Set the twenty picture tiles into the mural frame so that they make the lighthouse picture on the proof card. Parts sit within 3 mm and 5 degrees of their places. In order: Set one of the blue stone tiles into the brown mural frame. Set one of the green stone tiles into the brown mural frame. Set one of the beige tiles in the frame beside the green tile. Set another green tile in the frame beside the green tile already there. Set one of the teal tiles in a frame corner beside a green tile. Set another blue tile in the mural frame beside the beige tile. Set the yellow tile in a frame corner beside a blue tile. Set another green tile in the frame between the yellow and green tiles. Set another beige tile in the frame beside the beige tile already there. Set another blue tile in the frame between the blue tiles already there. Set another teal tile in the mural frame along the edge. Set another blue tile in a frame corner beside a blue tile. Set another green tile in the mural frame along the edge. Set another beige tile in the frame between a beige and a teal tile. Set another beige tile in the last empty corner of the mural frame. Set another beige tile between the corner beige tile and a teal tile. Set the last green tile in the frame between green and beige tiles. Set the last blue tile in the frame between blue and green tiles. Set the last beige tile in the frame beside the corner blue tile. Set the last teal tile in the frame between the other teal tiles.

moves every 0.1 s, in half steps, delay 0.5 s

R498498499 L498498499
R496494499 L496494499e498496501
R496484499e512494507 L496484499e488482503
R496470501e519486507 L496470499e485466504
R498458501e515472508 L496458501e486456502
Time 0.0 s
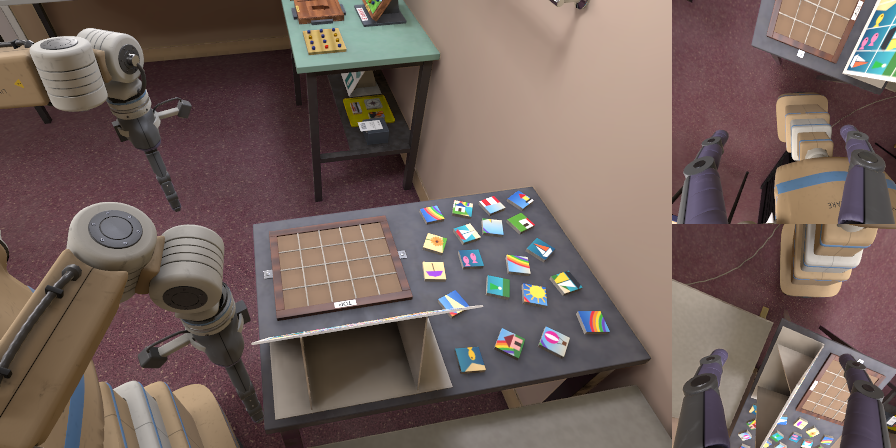C548 R465643311500600500448500586126t500426646i500574647e441576259 L422631394500600500552500414126t500575646i500426647e365574381

R498448499e500460508 L498448501e489452497
R498442499e492454510 L498442499e500456492
R498444499e492452508 L498444499e509458493
R498450501e496454507 L498450501e510460497
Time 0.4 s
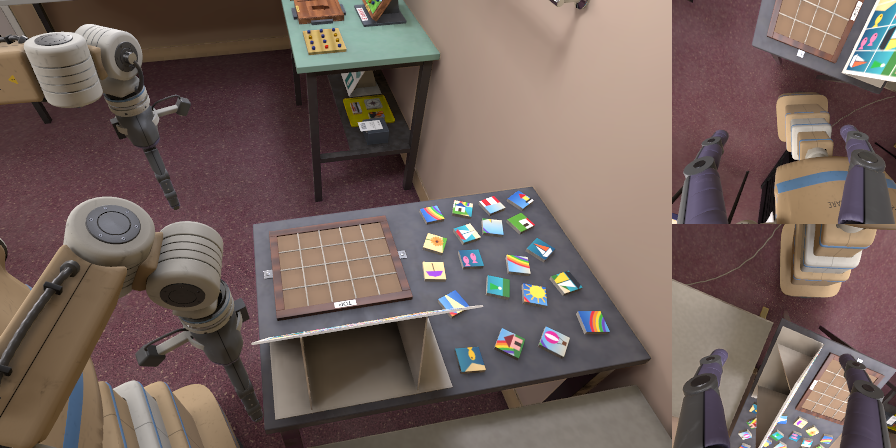C548 R465641311500600500448500586126t500426646i500574647e442575259 L422628394500600500552500414126t500575646i500426647e364573381

R498450501e498456507 L498452501500500500500e508460498
R498452501e499456504 L498452501e506458498
R496452499e499456504 L498452499e506458498
R496452499e499456504 L496452499e508458498
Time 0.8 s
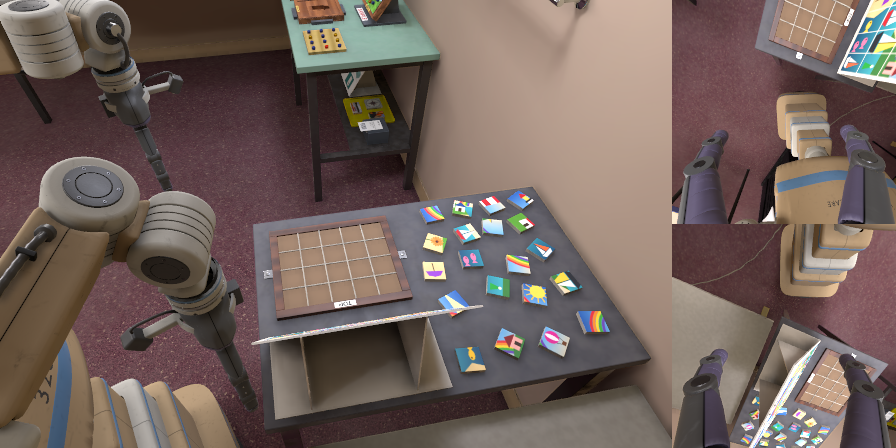C548 R465630311500600500449500586126t500426646i500574647e442567260 L421618394500600500552500414126t500575646i500426647e361563380

R498452499e499456504 L496452501e510460497
R498454501e501458504 L498454501e510462499
R498454501e501456504 L498454501e510460499
R498460501e506460500 L498460499e511460501
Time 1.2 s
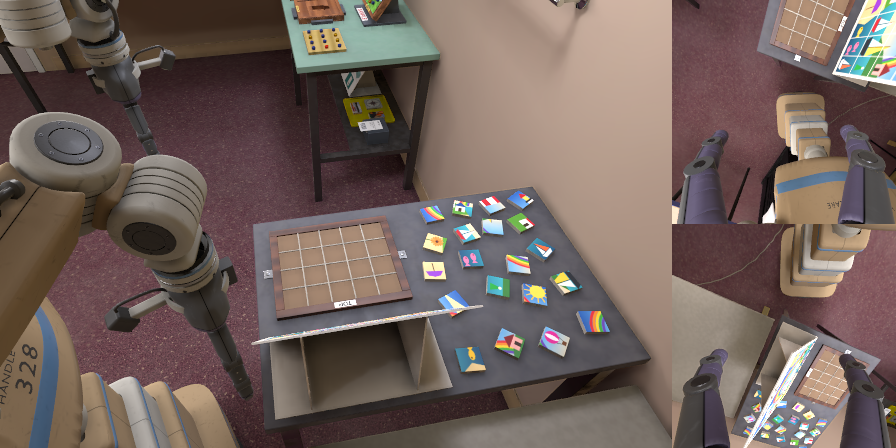C548 R465620311500600500448500586126t500426646i500574647e441557261 L422608394501600500552500414126t500575646i500426647e362553379

R498470499e508468500 L498470499e508466506
R496486499e506484500 L498486499e504484505
hold
hold
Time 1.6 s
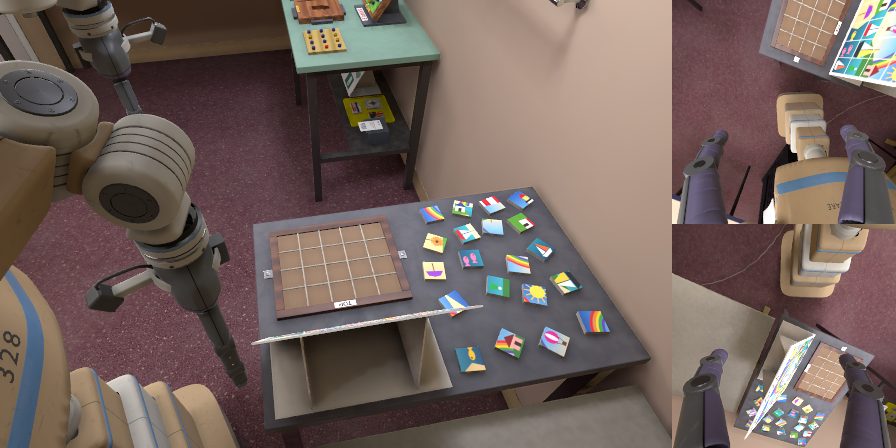C548 R465610311500600500448500586126t500426646i500574647e441547261 L422598394501600500552500414126t500575646i500426647e363544379

hold
hold
hold
B500501499
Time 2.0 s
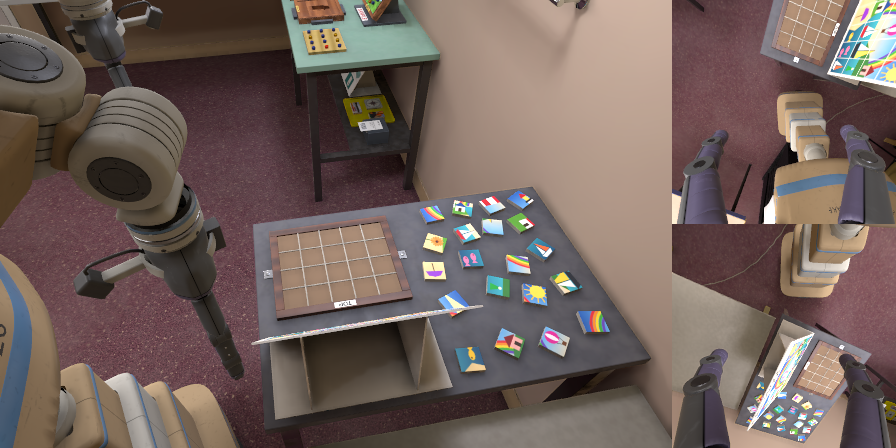C548 R465606311500600500448500586126t500426646i500574647e442540261 L422593394500600500552500414126t500575646i500426647e364537380

B499504496
B498507492
B498510487
B498514483
B497517479
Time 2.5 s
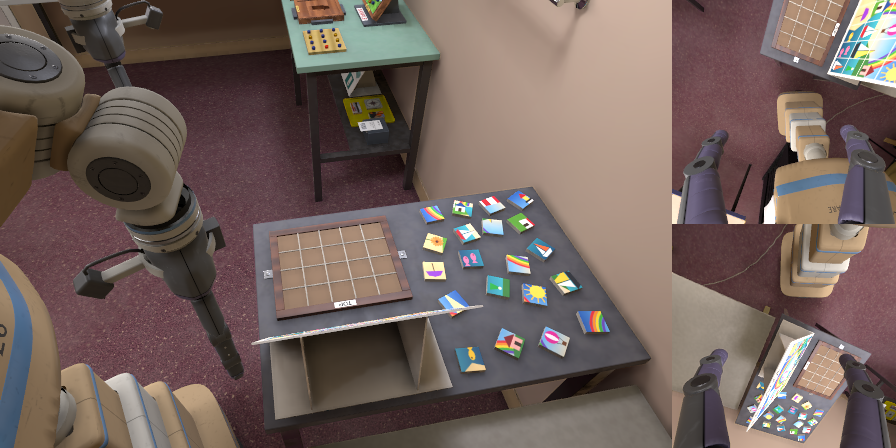C548 R465606311500600500448500586126t500426646i500574647e442541261 L422593394500600500552500414126t500575646i500426647e364537380

B496520476
B495524472
B495528468
B495530464
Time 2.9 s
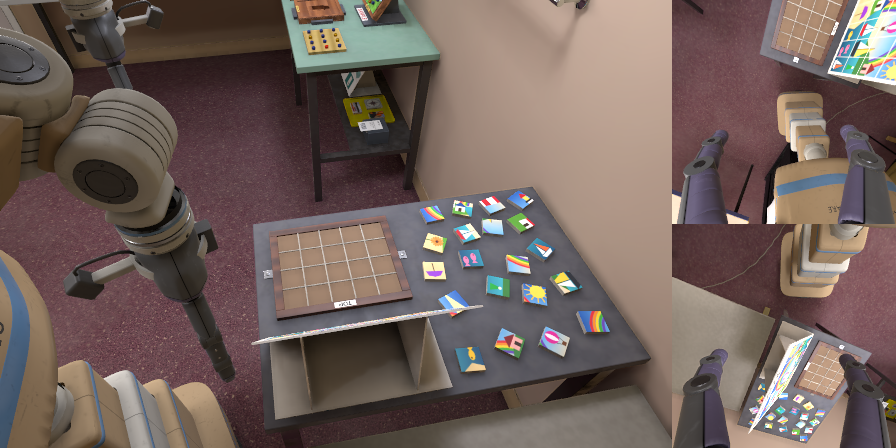C548 R463606310500600500451500587126t500426646i500574647e439541261 L422593395500600500549500413126t500575646i500426647e363537382

B494533460
B494536457
L496498501 B493540454
B493543449
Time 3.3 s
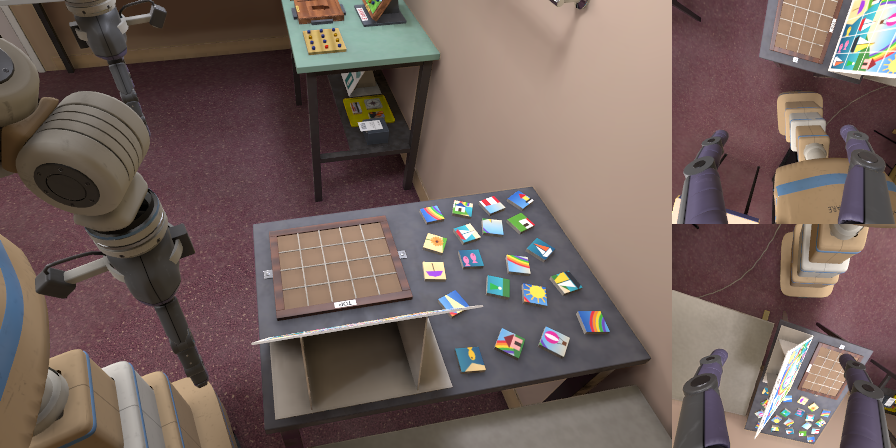C548 R456606310500600500458500591126t500426646i500574647e430541262 L422593397500600500543500409126t500575646i500426647e363537388

B493545447
B492548443
B492550441
B492553437
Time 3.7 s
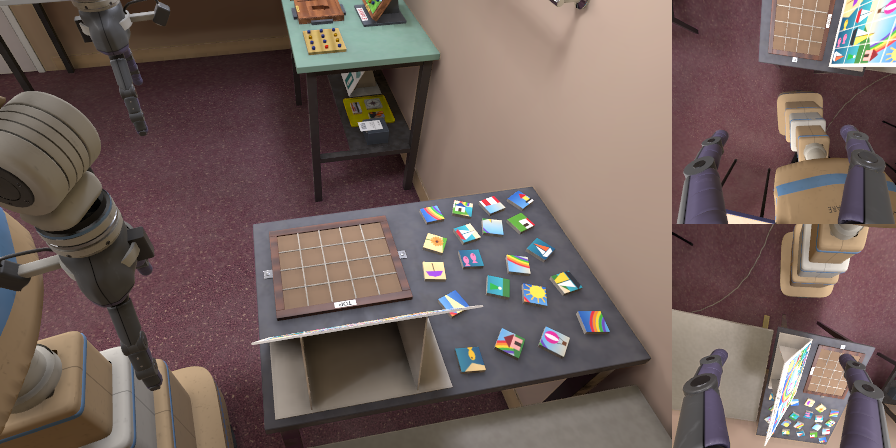C548 R446606310500600500469500595126t500426646i500574647e415541265 L423593401500600500531500405126t500575646i500426647e363537398

B492555435
B491556433
B491559431
B491561428
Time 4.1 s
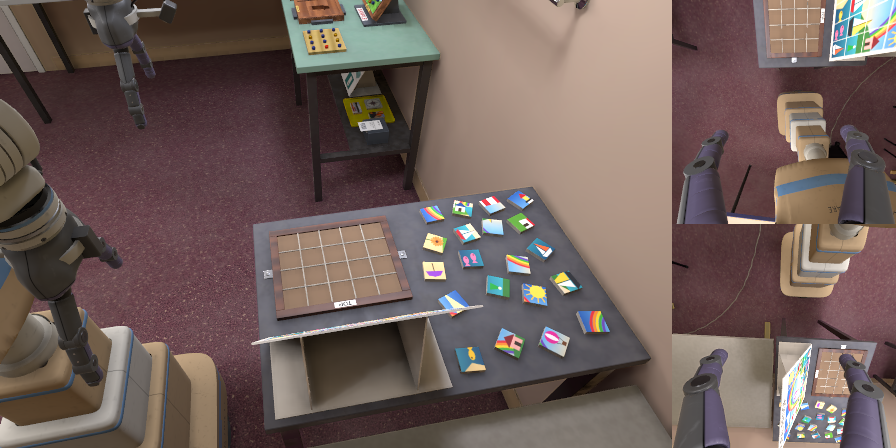C548 R433606312500600500484500599126t500426646i500574647e395541273 L424593406500600500516500401126t500575646i500426647e364537412

B491564425
B491566422
B491566422
B491568420
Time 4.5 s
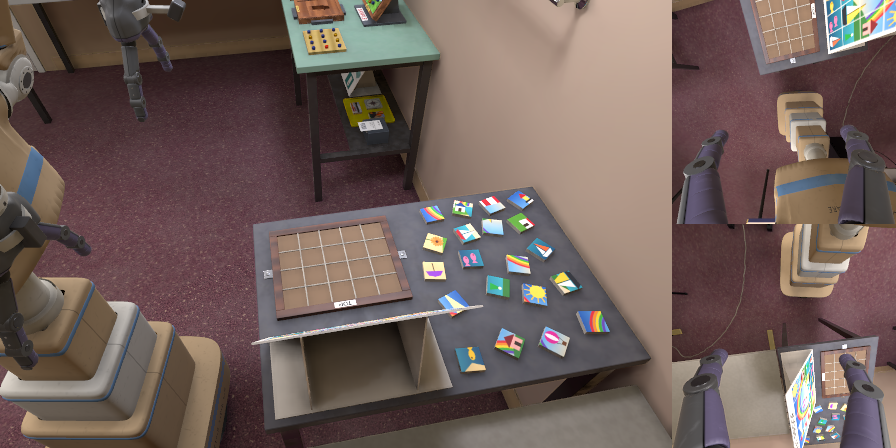C548 R417606318500600500504500600126t500426646i500574647e373541286 L426593411500600500496500400126t500575646i500426647e369537428

B490569418
B490570417
B491569418
B491571417
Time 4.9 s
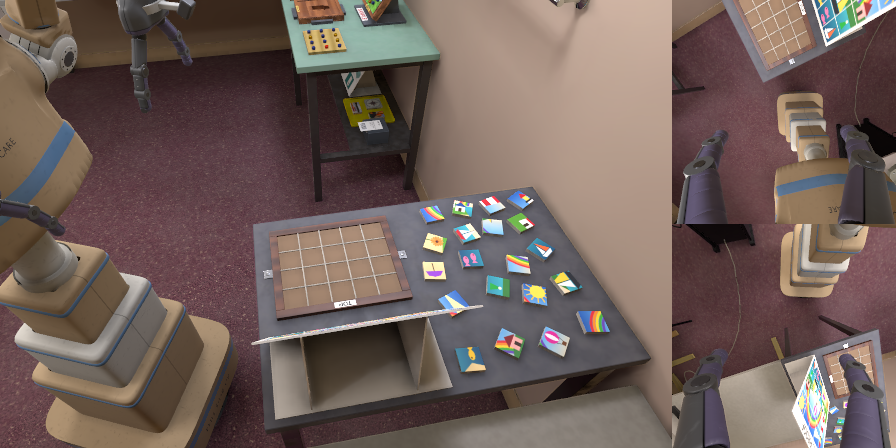C548 R401606327500600500526500597126t500426646i500574647e352541306 L431593416500600500475500403126t500575646i500426647e379537446

B490571416
B490573414
B491572416
B491572416
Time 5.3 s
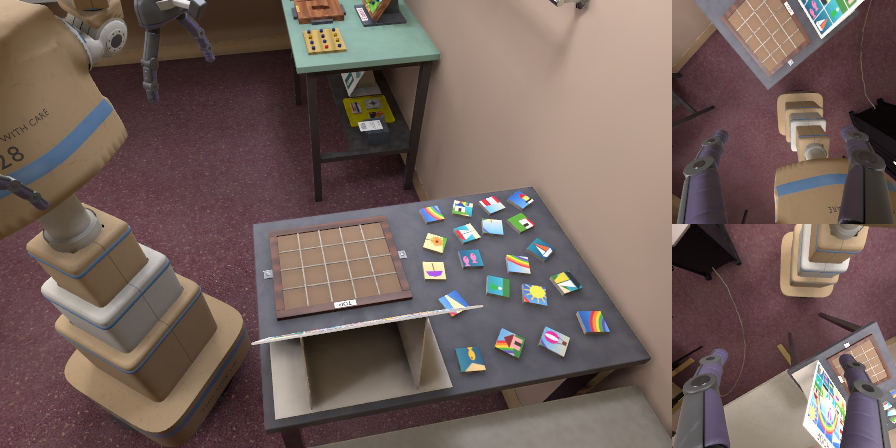C548 R386606342500600500548500588126t500426646i500574647e333541332 L436593421500600500452500412126t500575646i500426647e393537461

B490571416
B490571416
B491571417
B491572416
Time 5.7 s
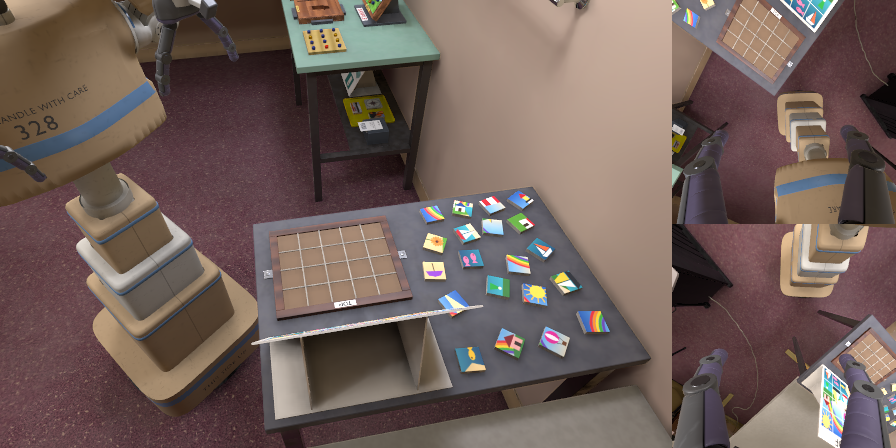C548 R375606360500600500568500573126t500426646i500574647e322541363 L443593424500600500432500427126t500575646i500426647e411537474

R503496503 B491569418
B490568419
B490568420
B491567422
